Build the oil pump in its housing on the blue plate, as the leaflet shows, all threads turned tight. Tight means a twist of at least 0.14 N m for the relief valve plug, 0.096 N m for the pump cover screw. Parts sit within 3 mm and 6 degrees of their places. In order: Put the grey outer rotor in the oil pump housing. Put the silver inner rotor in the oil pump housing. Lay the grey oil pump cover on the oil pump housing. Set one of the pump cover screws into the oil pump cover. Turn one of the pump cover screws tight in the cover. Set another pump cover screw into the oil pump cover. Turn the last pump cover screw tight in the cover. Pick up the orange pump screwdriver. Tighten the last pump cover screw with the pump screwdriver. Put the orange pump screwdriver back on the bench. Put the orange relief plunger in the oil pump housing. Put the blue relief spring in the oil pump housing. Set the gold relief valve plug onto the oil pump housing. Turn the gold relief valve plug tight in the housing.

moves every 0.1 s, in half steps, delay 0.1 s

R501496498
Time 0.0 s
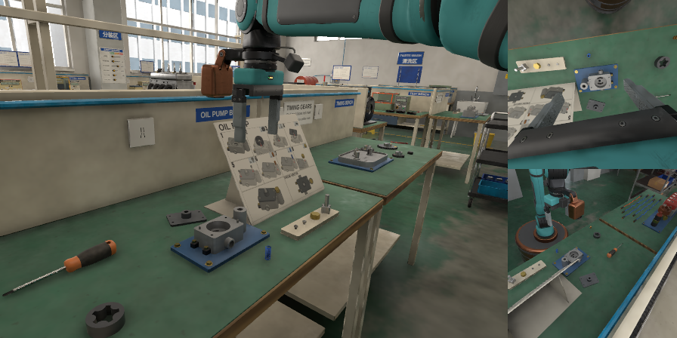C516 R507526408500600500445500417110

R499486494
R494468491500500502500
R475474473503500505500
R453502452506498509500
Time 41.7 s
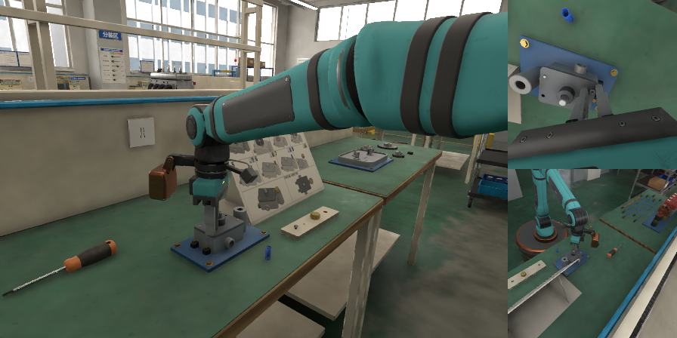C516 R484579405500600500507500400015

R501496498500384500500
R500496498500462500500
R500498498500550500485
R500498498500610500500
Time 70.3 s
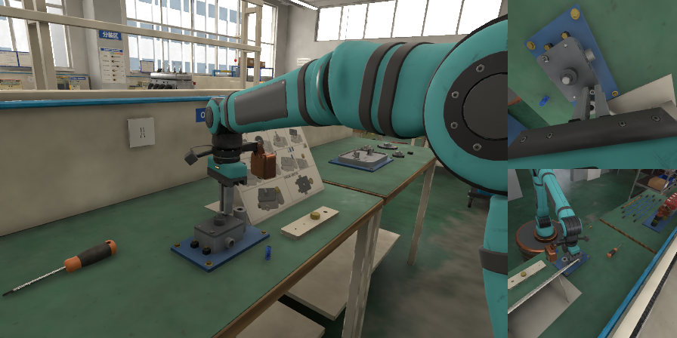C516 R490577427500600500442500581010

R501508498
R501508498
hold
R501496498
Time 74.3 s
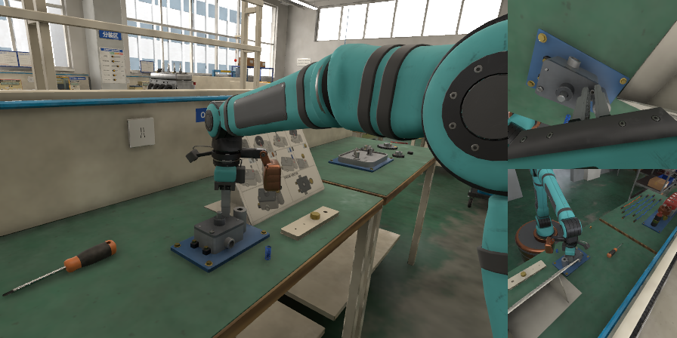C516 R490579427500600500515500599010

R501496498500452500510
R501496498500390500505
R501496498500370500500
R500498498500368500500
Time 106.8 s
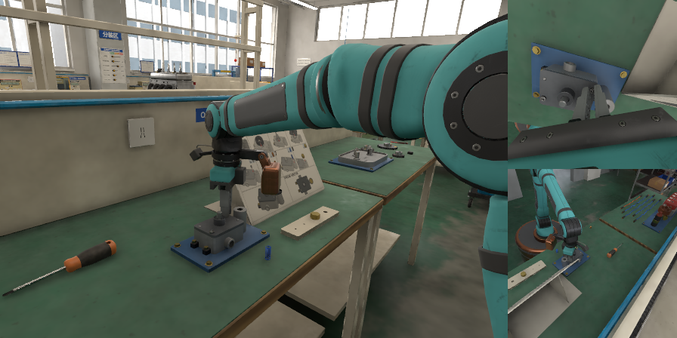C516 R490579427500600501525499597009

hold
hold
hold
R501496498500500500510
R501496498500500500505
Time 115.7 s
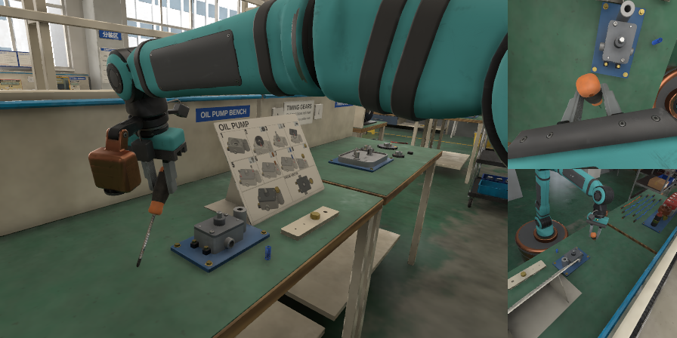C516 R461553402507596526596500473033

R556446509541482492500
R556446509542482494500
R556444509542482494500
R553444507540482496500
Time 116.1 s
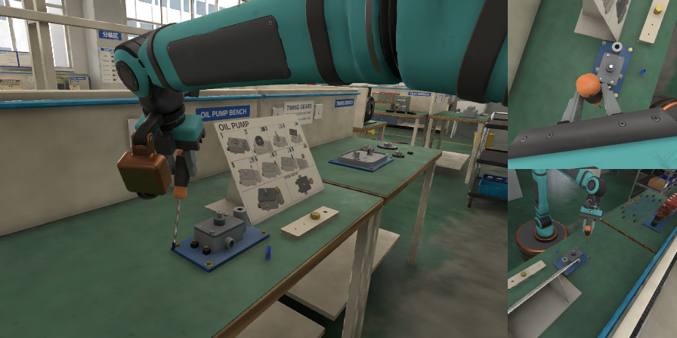C516 R473542404507584553599500486033

R553448507540482496500
R549462506537482499500
R542480504533484500500
R527504502523490501500
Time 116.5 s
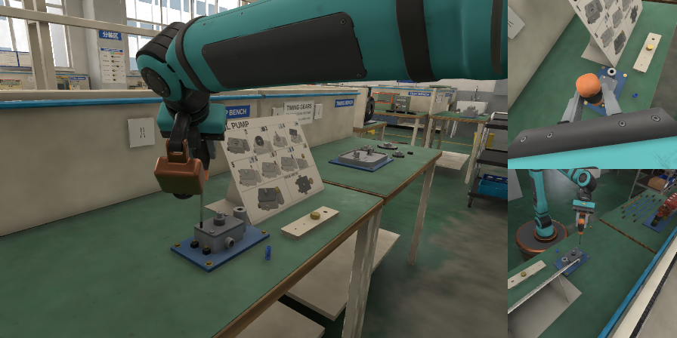C516 R481535405503570571600500496033

R514522499
R504522499
hold
hold
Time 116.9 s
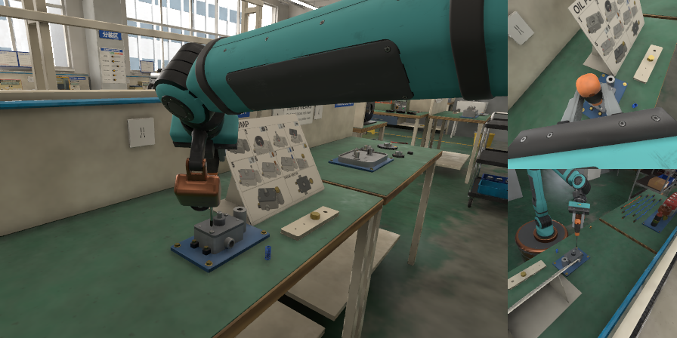C516 R484537406499563578600500501033

hold
hold
R501500498
R502506500
R502508500
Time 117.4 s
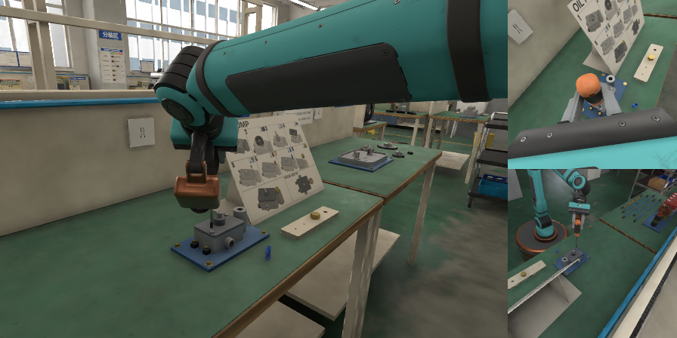C516 R484538406499563577600500501033

R502510500
R501508498
R501508498
R501504498
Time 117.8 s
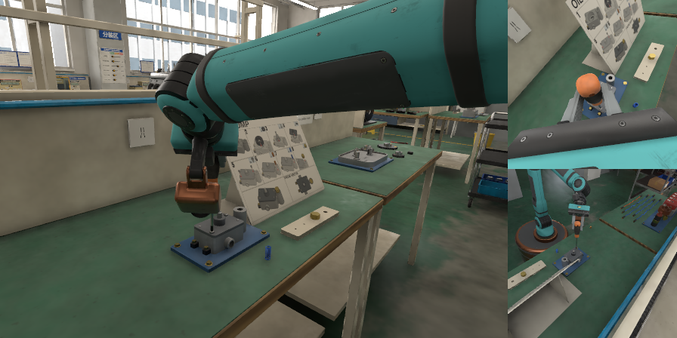C516 R484540406499563578600500501033

R501498498
hold
hold
hold
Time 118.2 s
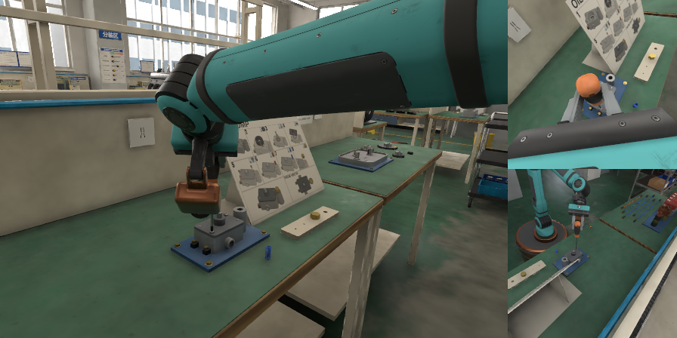C516 R484540406499563578600500501033

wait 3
R501500498500506500500
R502502500500516500500
R502504500500524498500
R502506500500528500500
R504506499498528500500
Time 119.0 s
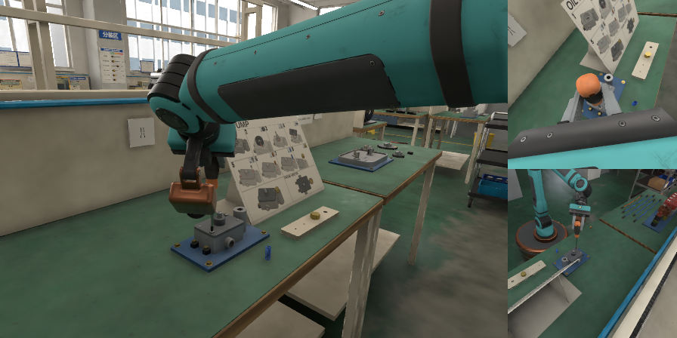C516 R484540406507563577600500491033

R504506499499528502500
R502504501498528500500
R502504501498528500500
R502504501500528500500
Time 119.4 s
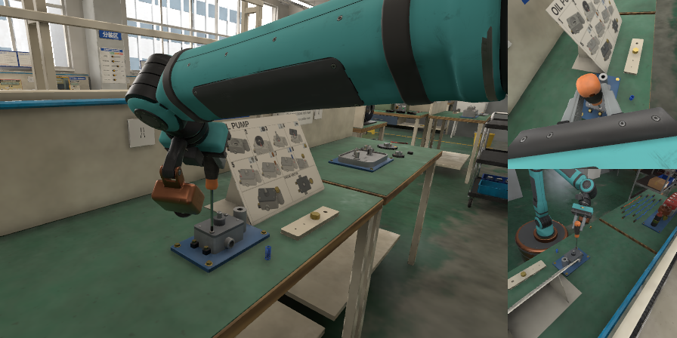C516 R485540406519563575597500476033

R504504499500528502500
R504504499500528502500
R504502501500528502500
R504504501500524502500
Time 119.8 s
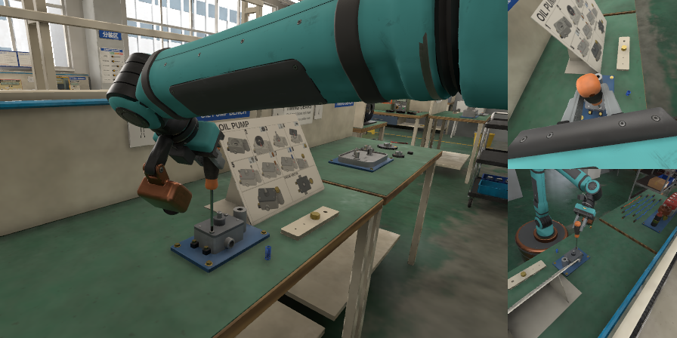C516 R485540406531563571592500460033

R504504501500518502500
R504502499502514501500
R502502501500512500500
R502504501500512500500
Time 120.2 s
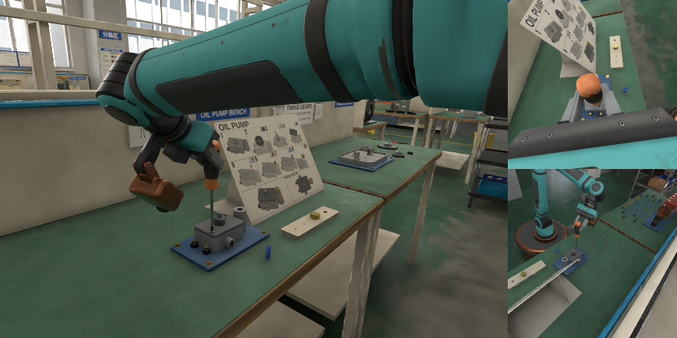C516 R485540405540563567586500449033

R504504501500512502500
R504504499502510501500
R504502501502510501500
R502498500500500500500
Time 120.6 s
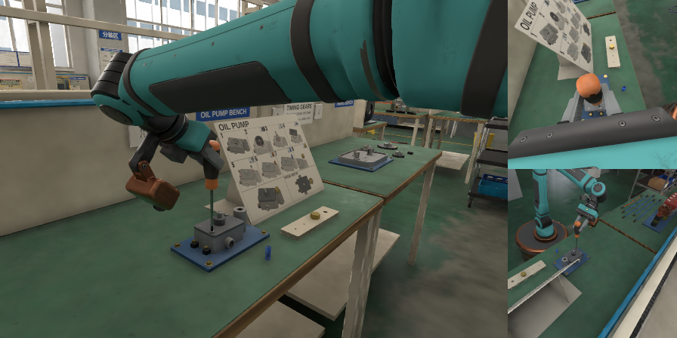C516 R485540405543563564583500445033

hold
hold
hold
hold
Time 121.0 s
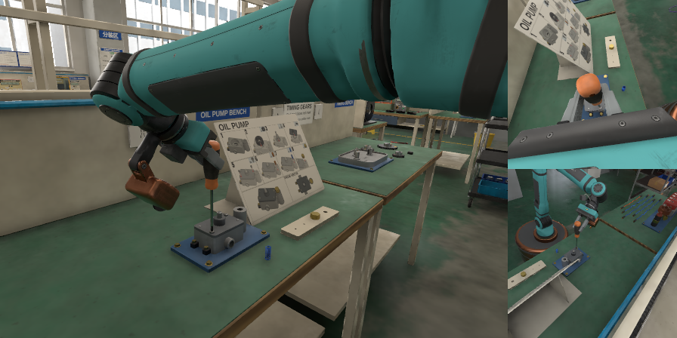C516 R485540406543563564583500445033

R501494498500494500500
R502484500500488500500
R503454503500488500500
R505426511500488500500
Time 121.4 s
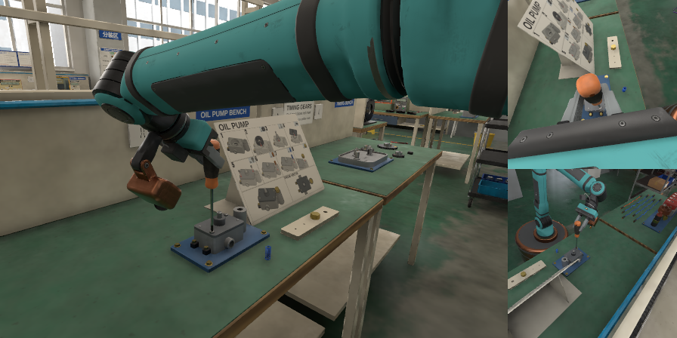C516 R485539406540563566586499448033

R510432539500482502500
R517460568502472501500
R522490587502464500500
R523506591502462500500
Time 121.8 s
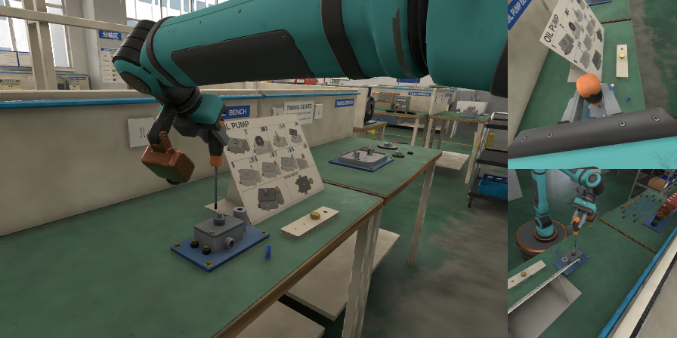C516 R487529414531564571592500460033

R519522576502466500500
R514536558502474501500
R508540533502484500500
R503534514
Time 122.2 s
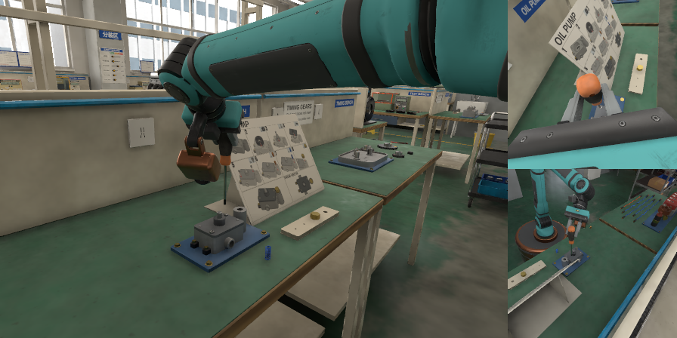C516 R490535428516563576598500479033

R500520502
hold
hold
hold
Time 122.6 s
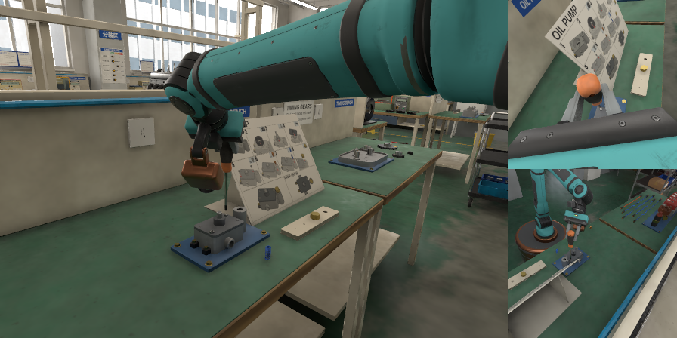C516 R490538429516563576598500480033

R501498496
R501500494
R502504491
R502506493
R502508493
R501510496
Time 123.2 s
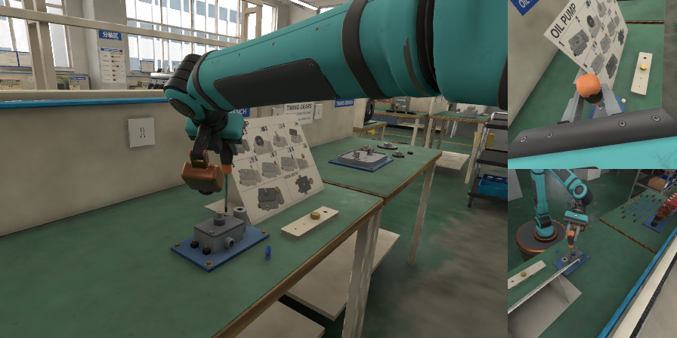C516 R490539428516563576598500480033

R500508498
R501506498
R501498498
hold
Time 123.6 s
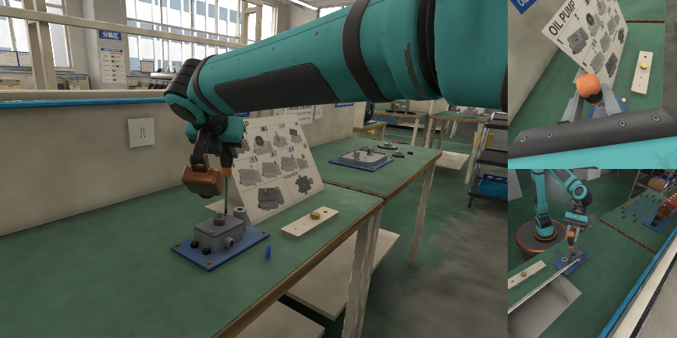C516 R490540428516563576598500480033

hold
hold
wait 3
R500498498498506500500
R501502498498514500500
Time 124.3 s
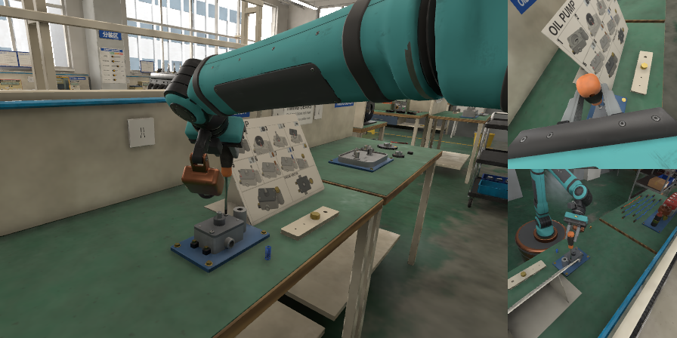C516 R490540428516563576598500480033

R501504498500522500500
R501506498500526500500
R502506500500526500500
R502504500498526500500
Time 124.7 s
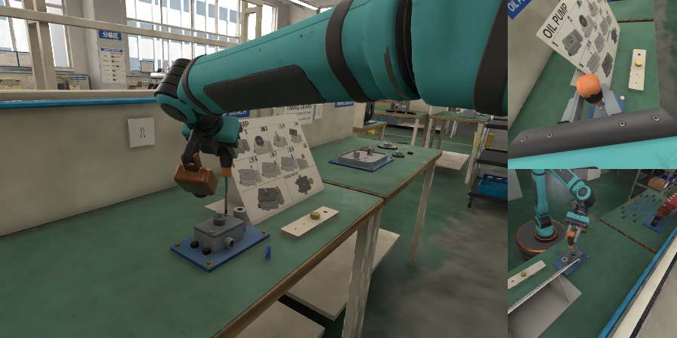C516 R490540428526563574594500467033

R502504500498526500500
R502504500500528502500
R502504500500528502500
R504504499500528502500
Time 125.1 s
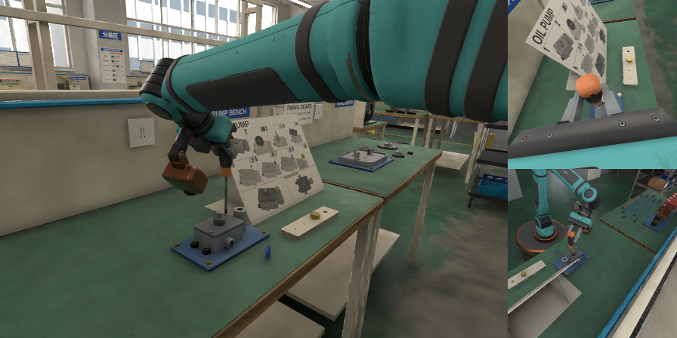C516 R490540428537563568588500452033

R504502499500528500500
R504502499500528500500
R502504500500528500500
R504502499500528500500
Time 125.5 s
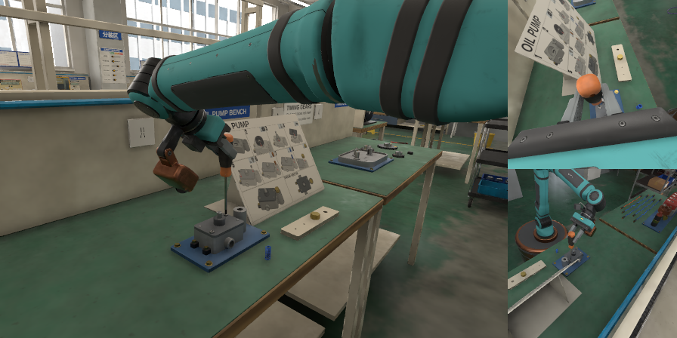C516 R490540428547563562580499440033

R504502499502524500500
R504502499502518501500
R504504499502512501500
R501496498500500500500
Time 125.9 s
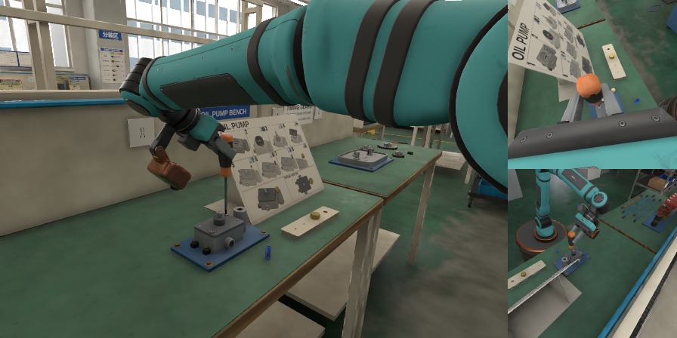C516 R490540427556563554570499429033

hold
hold
hold
hold
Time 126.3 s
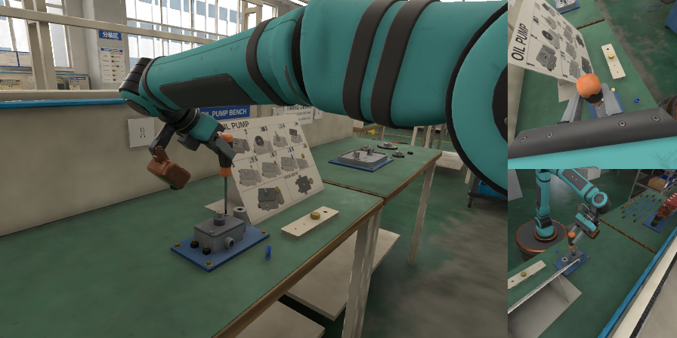C516 R490540428555563554571499429033

hold
R501490498500494500500
R500482498500490500500
R487466497495490505500
R470460495488494511500
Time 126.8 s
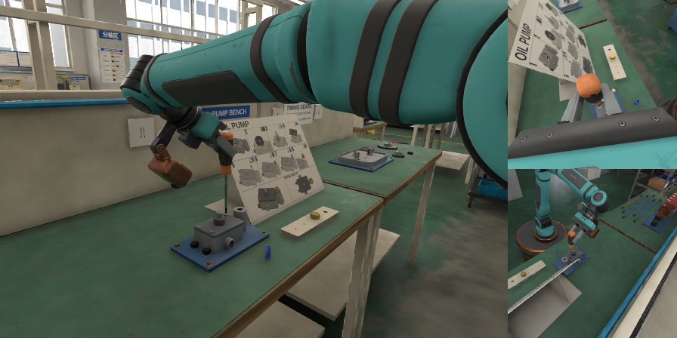C516 R490538428553563556573499432033

R450484496480498519500
R435520495473498523500
R428546493469498526500
R425552490468498529500
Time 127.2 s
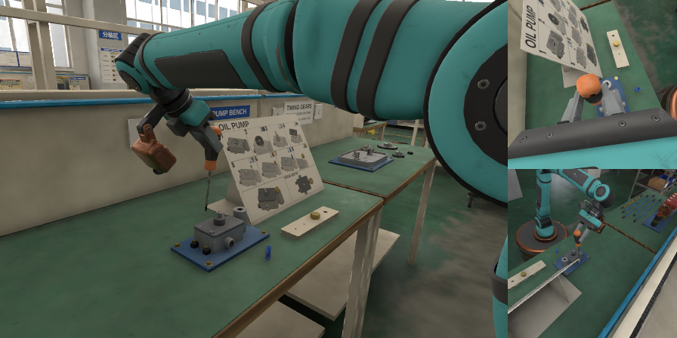C516 R479539427542578546575499434033

R428552485468498530500
R429552480468498530500
R432552474468498529500
R432550467468498529500
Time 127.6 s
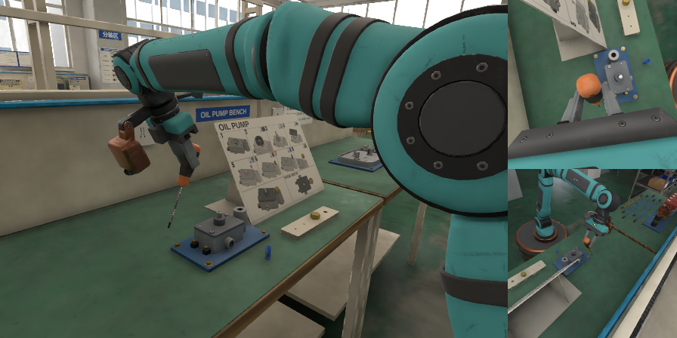C516 R467548425528591531576500435033

R435550462466500529500
R438548458466500529500
R439548455466500529500
R439548453468498529500
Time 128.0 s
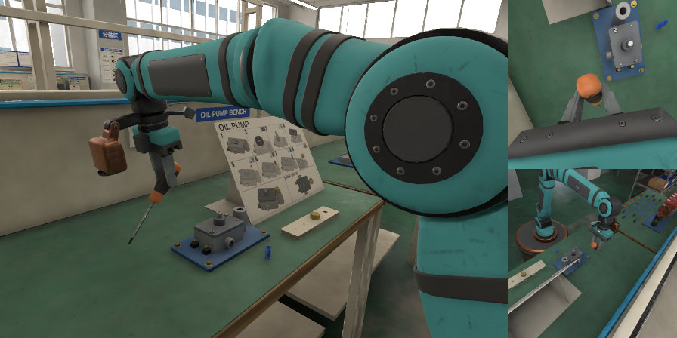C516 R454559417509599509576499435033

R439546451468498529500
R439546451466498529500
R439546451466498529500
R439548453466500529500
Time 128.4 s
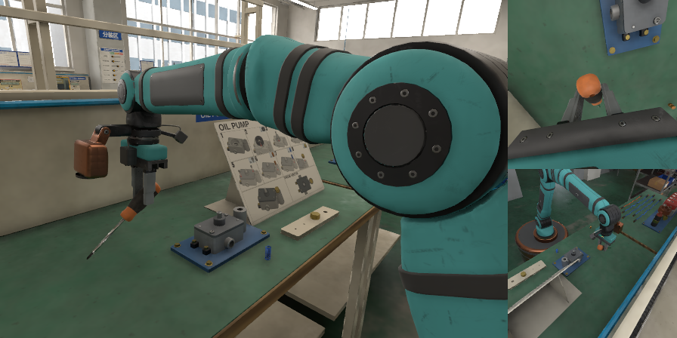C516 R442567409491599488577500436033

R439544453466500529500
R439544453466500529500
R439544453465498527500
R441546455467498527500
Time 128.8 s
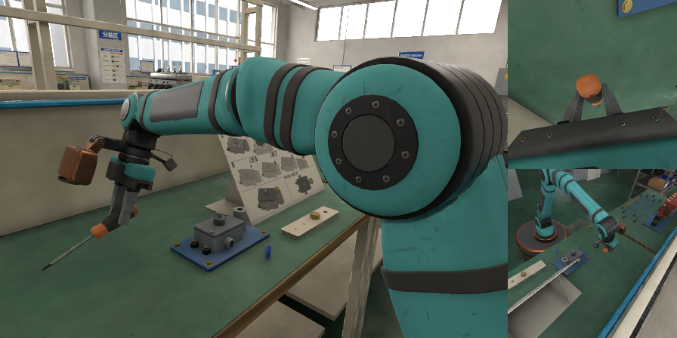C516 R431576401474591468577500437033

R451552461471498524500
R463560468478500520500
R479556481486500512500
R491544490
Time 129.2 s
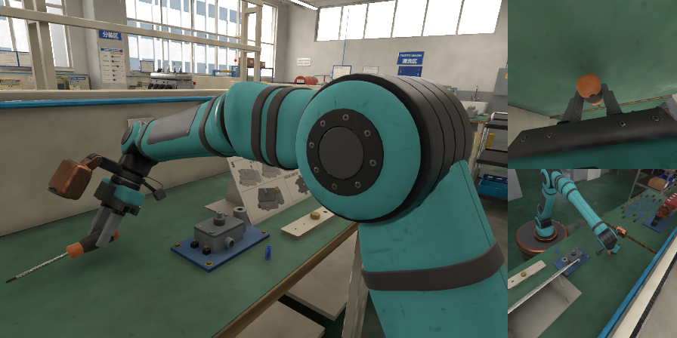C516 R423587396464582455578500437033

R499522496
hold
R500500498
hold
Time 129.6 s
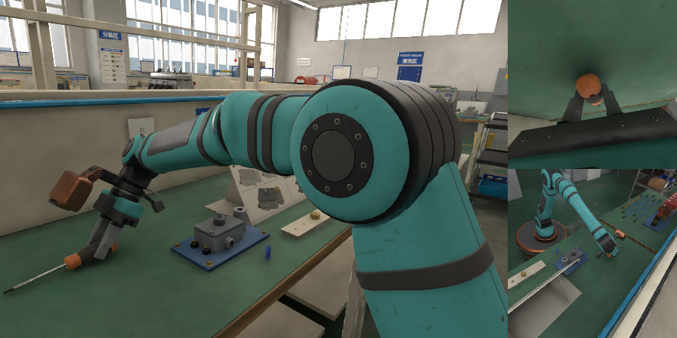C516 R423590395463581455578500437033

hold
R501500498
R501502498498500500500
R501506496
R499508496
R499506496
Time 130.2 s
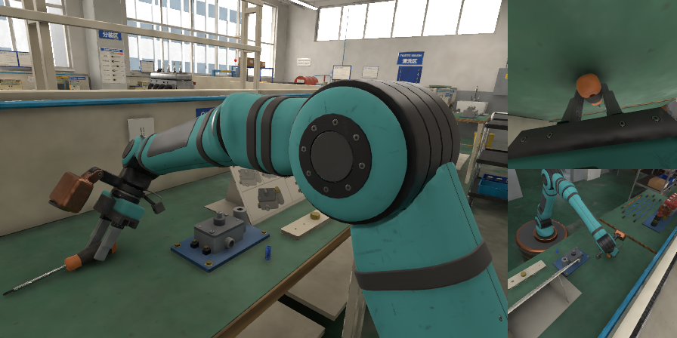C516 R423591395463581454578500437033

R501496498
hold
hold
R500496498
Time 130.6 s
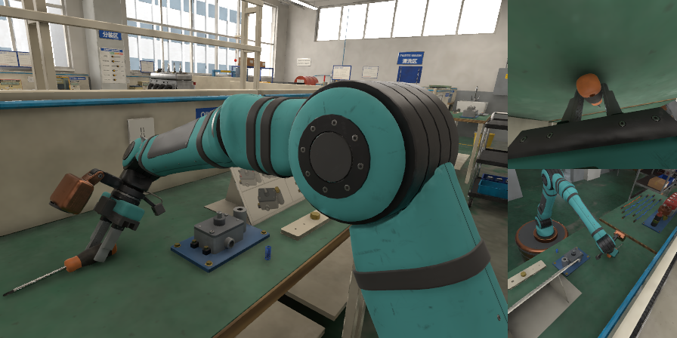C516 R423591395463581454578500437033

hold
hold
R501496498500500500519
hold
hold
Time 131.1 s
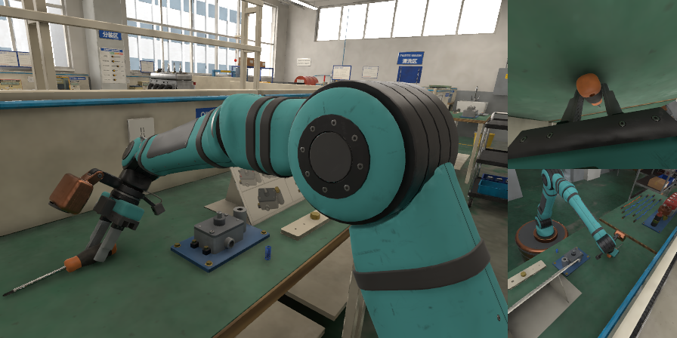C516 R423591395463581454578500437052

R500498498
hold
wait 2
R501474498
R503450495500502500500
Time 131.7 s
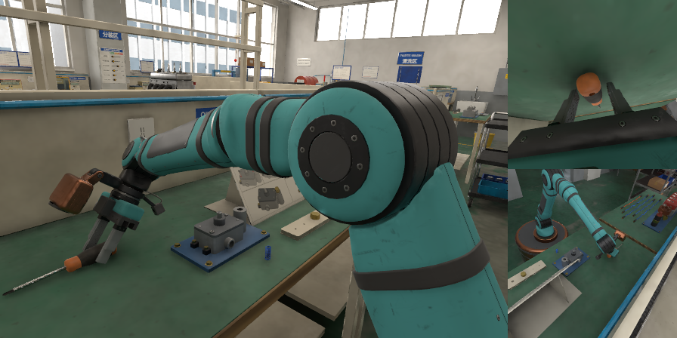C516 R423591395464581454578499437052

R507422486502508500500
R515414469502518500500
R525434451503528497500
R532466438503538497500
